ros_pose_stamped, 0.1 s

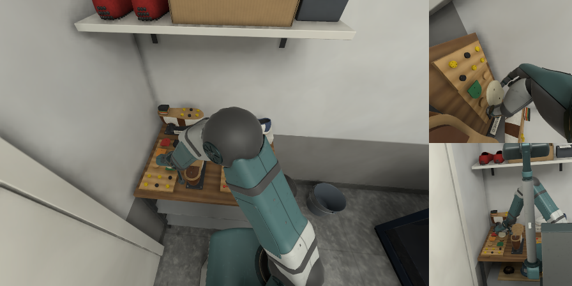R 443 432 141, 56 -5 -83, 4 100 -3, 36, tips 15 12 124, 15 80 125, 6 45 63. Base. Head 5 50. Camera 17 180 813, 64 6 -77, 9 -100 0
pose: {position: {x: 0.4430, y: 0.4320, z: 0.1409}, orientation: {x: 0.015, y: 0.955, z: -0.019, w: 0.295}}
gripper: {position: 0.0357}
thumb: {thumb_x: 0.0150, thumb_y: 0.0117, thumb_z: 0.1244}
index: {index_x: 0.0149, index_y: 0.0801, index_z: 0.1252}
middle: {middle_x: 0.0063, middle_y: 0.0448, middle_z: 0.0629}
base: {forward: 0.0000, left: 0.0000, turn_left: 0.000}
head: {pan: 0.088, tilt: 0.874}

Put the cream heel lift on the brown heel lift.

pose: {position: {x: 0.4263, y: 0.3868, z: 0.1646}, orientation: {x: 0.010, y: 0.951, z: -0.027, w: 0.309}}
gripper: {position: 0.0203}
thumb: {thumb_x: 0.0151, thumb_y: 0.0256, thumb_z: 0.1226}
index: {index_x: 0.0161, index_y: 0.0668, index_z: 0.1235}
middle: {middle_x: 0.0063, middle_y: 0.0444, middle_z: 0.0632}
head: {pan: 0.089, tilt: 0.874}
